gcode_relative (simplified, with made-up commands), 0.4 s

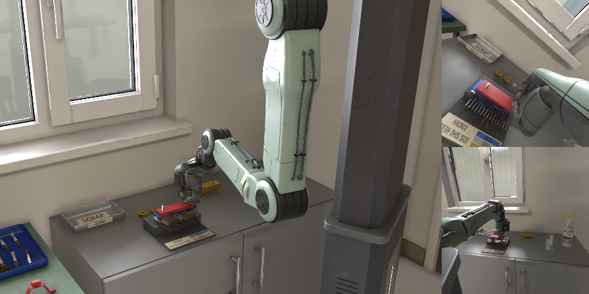R 463 -239 885, 0 0 -100, 89 -45 0, 3, tips 22 41 128, 24 72 130, 8 53 77, -14 50 69. Base. Camera -319 1050 1653, 43 -83 -36, -88 -47 2

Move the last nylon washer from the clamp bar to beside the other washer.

G91 G1 X-0.2 Y0.2 Z12.3 A0.0 B0.0 C0.0 S0.2
M100 (ring) 0.0 1.0 -0.8
